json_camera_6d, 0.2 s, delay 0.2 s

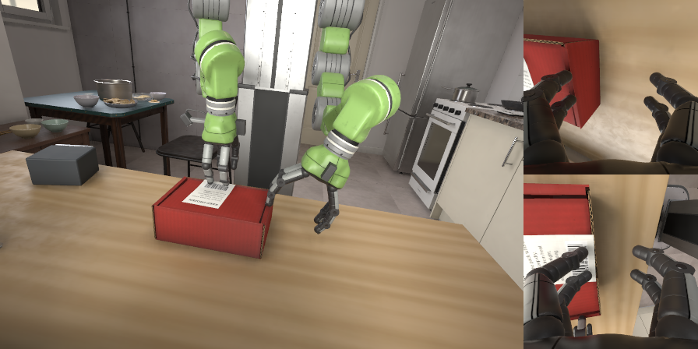R -94 -8 638, -6 84 55, 16 -53 83, 56, tips 18 -36 146, 18 36 146, -18 36 147, -18 -36 146. L 71 74 560, -46 79 40, 88 48 5, 99, tips 18 57 147, 18 -58 147, -18 -57 146, -18 57 147. Base. Camera 1103, 9 -91 -40
{"right": {"position": [-0.094, -0.008, 0.638], "rotation": [-0.985, -0.138, 0.104, 0.162, -0.532, 0.831], "gripper": 0.056, "thumb": [0.018, -0.036, 0.146], "index": [0.018, 0.036, 0.146], "middle": [-0.018, 0.036, 0.147], "ring": [-0.018, -0.036, 0.146]}, "left": {"position": [0.071, 0.074, 0.560], "rotation": [0.151, -0.374, 0.915, 0.875, 0.481, 0.052], "gripper": 0.099, "thumb": [0.018, 0.057, 0.147], "index": [0.018, -0.058, 0.147], "middle": [-0.018, -0.057, 0.146], "ring": [-0.018, 0.057, 0.147]}, "base": [0.000, 0.000, 0.000]}

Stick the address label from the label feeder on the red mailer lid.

{"right": {"position": [-0.098, 0.004, 0.614], "rotation": [-0.985, -0.137, 0.105, 0.163, -0.534, 0.830], "gripper": 0.059, "thumb": [0.018, -0.037, 0.146], "index": [0.018, 0.038, 0.146], "middle": [-0.018, 0.038, 0.147], "ring": [-0.018, -0.038, 0.147]}, "left": {"position": [0.072, 0.078, 0.563], "rotation": [0.151, -0.377, 0.914, 0.884, 0.465, 0.046], "gripper": 0.086, "thumb": [0.018, 0.059, 0.147], "index": [0.018, -0.053, 0.148], "middle": [-0.018, -0.054, 0.147], "ring": [-0.018, 0.059, 0.147]}, "base": [0.000, 0.000, 0.000]}
